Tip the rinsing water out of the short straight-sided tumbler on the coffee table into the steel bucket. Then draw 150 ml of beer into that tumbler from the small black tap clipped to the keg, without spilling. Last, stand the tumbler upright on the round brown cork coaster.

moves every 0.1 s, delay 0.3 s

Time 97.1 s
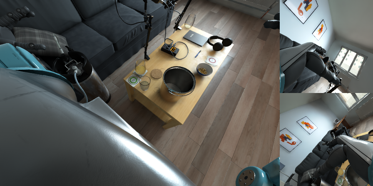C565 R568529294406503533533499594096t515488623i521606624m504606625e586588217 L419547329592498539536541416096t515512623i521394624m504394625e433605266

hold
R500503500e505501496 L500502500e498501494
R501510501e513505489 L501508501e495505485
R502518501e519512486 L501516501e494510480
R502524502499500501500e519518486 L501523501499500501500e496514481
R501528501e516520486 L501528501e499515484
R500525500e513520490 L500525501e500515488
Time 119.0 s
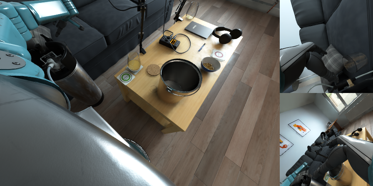C565 R585522261410504542543503590096t515488623i521606624m504606625e597576174 L370592401426561473535501406090t515507624i521403627m504400625e400541324

L471504484
L480503492
L490501497
hold
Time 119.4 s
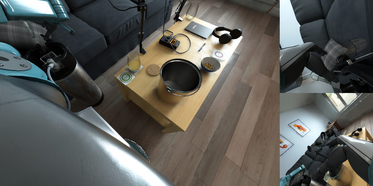C565 R585522261410504542543503590096t515488623i521606624m504606625e597576175 L363590388423557472534500406090t515507624i521403627m504400625e391529316

L500500500
hold
L500500501
L499500506
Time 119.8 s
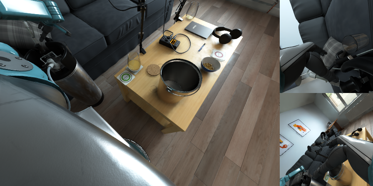C565 R585522261410504542543503590096t515488623i521606624m504606625e597576174 L358590386423558472535500406090t515507624i521403627m504400625e389526314

L497500512
L496501515
L496500514
L496500513
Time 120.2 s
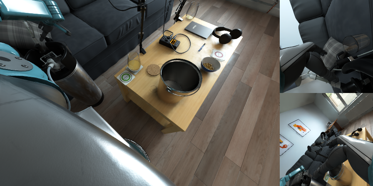C565 R585522261410504542543503590096t515488623i521606624m504606625e597576175 L357590388423558472535500406090t515507624i521403627m504400625e390527315

L497501511t501493502
L498500508t501490503
Lt502487504
Lt502485504
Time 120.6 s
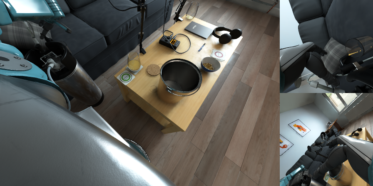C565 R585522261410504542543503590096t515488623i521606624m504606625e597576175 L356590392423558471535500406096t514514622i521403627m504400625e392532318

L499501502t503483504
Lt503483504
Lt503483504
hold
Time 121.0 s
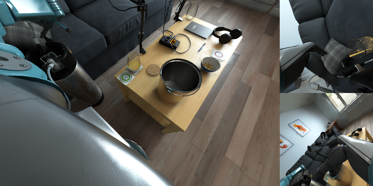C565 R585522261410504542543503590096t515488623i521606624m504606625e597576175 L356590394423558472535500406096t514514622i521403627m504400625e393533318

Lt503484504
Lt503484503
Lt503483503
hold
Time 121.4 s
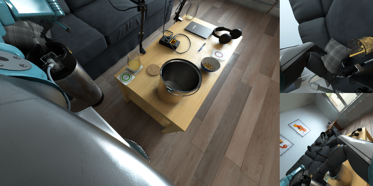C565 R585523261410504542543503590096t515488623i521606624m504606625e597576175 L356590394423558471535500406093t514509624i521403627m504400625e393533318

Lt503485503
hold
hold
Lt504485503
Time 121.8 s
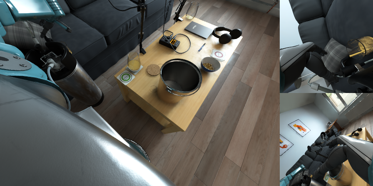C565 R585522261410504542543503590096t515488623i521606624m504606625e597576175 L356590394423558471535500406090t515506624i521403627m504400625e393533318

hold
hold
hold
hold
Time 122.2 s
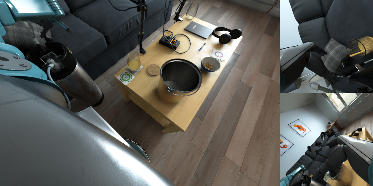C565 R585522261410504542543503590096t515488623i521606624m504606625e597576175 L356590394423558471535500406090t515507624i521403627m504400625e393533318

Lt504485502
hold
Lt504485502i501496498
L498502503
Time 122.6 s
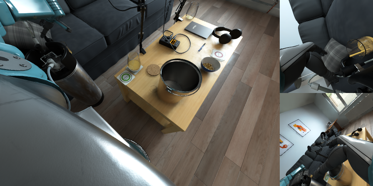C565 R585522261410504542543503590096t515488623i521606624m504606625e597576175 L356590394423558471535500406090t515507624i521403627m504400625e393533318

hold
hold
hold
Lt503485503
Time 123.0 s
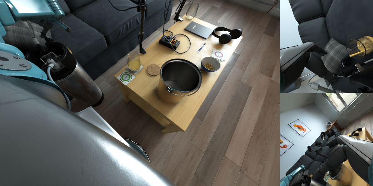C565 R585522261410504542543503590096t515488623i521606624m504606625e597576175 L356590394423558471535500406090t515506624i521403627m504400625e393533318

hold
hold
hold
hold
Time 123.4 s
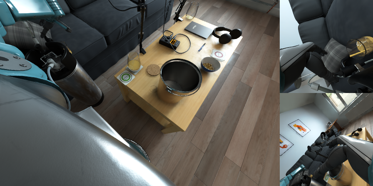C565 R585522261410504542543503590096t515488623i521606624m504606625e597576175 L356590394423558471535500406090t515507624i521403627m504400625e393533318

hold
hold
hold
hold
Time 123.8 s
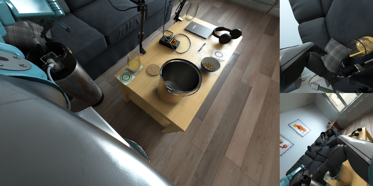C565 R585522261410504542543503590096t515488623i521606624m504606625e597576175 L356590394423558471535500406090t515507624i521403627m504400625e393533319

hold
hold
hold
hold
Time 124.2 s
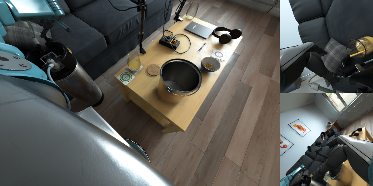C565 R585522261410504542543503590096t515488623i521606624m504606625e597576175 L356590394423558471535500406090t515507624i521403627m504400625e393533319

hold
hold
Lt504484503
hold
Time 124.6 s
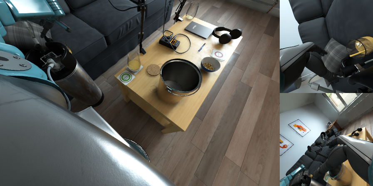C565 R585522261410504542543503590096t515488623i521606624m504606625e597576175 L356590394423558471535500406090t515507624i521403627m504400625e393533319

hold
hold
hold
hold
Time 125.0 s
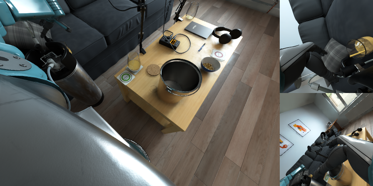C565 R585522261410504542543503590096t515488623i521606624m504606625e597576175 L356590394423558471535500406090t515507624i521403627m504400625e393533319

L499502501
L501502492
L503502483
L504502482
